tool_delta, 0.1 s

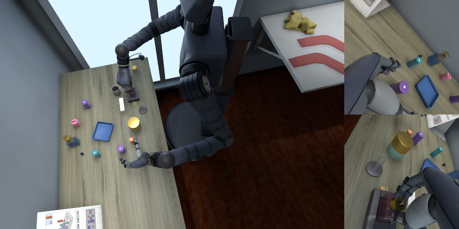R -281 1011 658, 0 100 0, -7 0 -100, 17, tips 15 29 124, 24 61 125, 7 62 125, -10 43 56, -22 42 51. L -243 960 265, -61 32 72, 61 -40 69, 96, tips 15 12 123, 21 -106 124, 4 -106 125, -13 -107 122, -28 -104 102. Base. Camera 1107, -3 90 43, 100 3 0

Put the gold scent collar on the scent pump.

R499500501500500543485t502517495i498491497m500493497r500500500l501500500 L500500500 B500500500
